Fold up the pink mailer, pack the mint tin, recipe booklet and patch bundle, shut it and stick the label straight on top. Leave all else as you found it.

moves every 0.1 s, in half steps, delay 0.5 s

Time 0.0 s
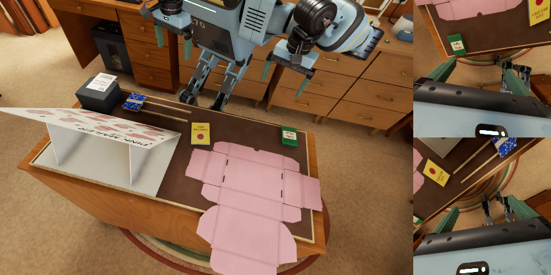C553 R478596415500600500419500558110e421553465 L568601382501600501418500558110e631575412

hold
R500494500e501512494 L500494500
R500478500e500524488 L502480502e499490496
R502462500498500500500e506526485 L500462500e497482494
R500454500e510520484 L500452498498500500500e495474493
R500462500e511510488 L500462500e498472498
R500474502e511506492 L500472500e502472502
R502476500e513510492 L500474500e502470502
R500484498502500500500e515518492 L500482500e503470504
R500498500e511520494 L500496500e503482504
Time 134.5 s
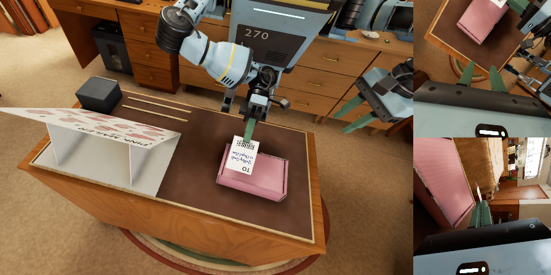C553 R541619336472534410490406467000e486575397 L591590335475597507483488598034e669543374

hold
L477518493498506500500
R500502498 L451538484496514499466
R507518495 L426558478496520499500
R513532492 L414564474494522499500e416520465
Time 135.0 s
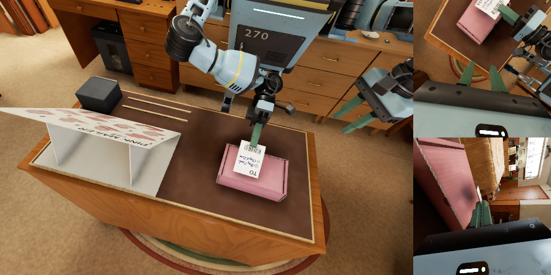C553 R544622336473534410490406467000e488576397 L591590335475597507483488598034e669543374

R511540494 L409570472494524499500
R506536497 L407570472492524499500
R502526500 L407574470492526499500
R500508500500500500518 L407572470492526499500
L407572472494524499500e389542497
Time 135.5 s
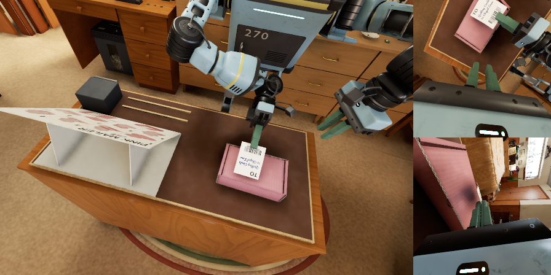C553 R545625335472534410490406467000e490578397 L577601331477597507496491600002e655547368

L414568474494522499500
L429558480494518499500
L448552487494512501500
L469548492496506501500
R500500500 L482546498
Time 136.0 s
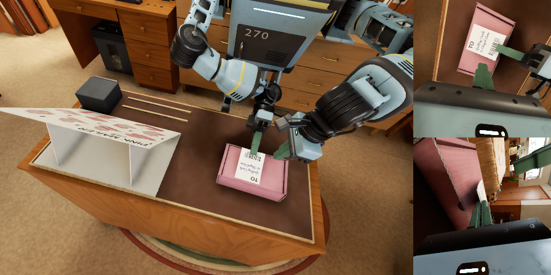C553 R546630334472534410490406467008e492581397 L554618324479598507517496598000e633556363

L490536501
L496528501
L500516500
hold
hold
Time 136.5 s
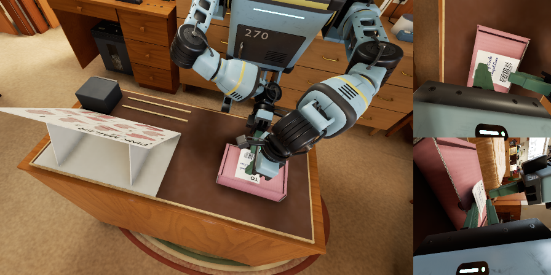C553 R546630334473534410490406467018e492581397 L540633321480598506529500596000e610567366

R507492523
R514486546e502494498
R512506547502500500500e506502499
R509534533506500499482 L500504500
R504554514508500497500 L500492500
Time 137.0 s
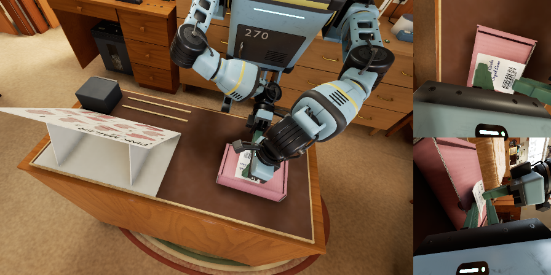C553 R546630334473534410490406467018e491581397 L539637321480598506529500596000e608571366

R500556500506500497500 L503482504
R497536496 L508482529
L518496556e562472483
R500502500 L515512548
R500500500502500500500 L507524521
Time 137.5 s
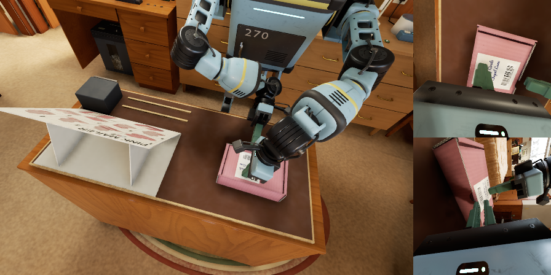C553 R548634344473537411490407464002e492582397 L539637321480598506529500596000e608571366

L501522504
hold
L500496500
L500484498
L492480473
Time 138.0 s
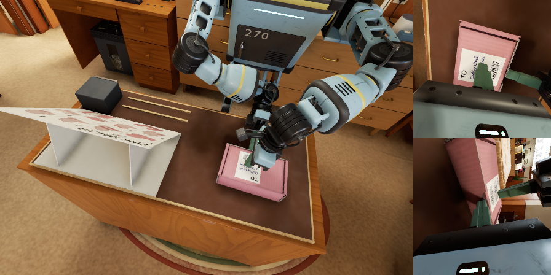C553 R548640343473539412489408463000e493587398 L541637330480598506529500596000e618567364

L484488446
R500500500 L486508456
L493524481
L499522496
hold
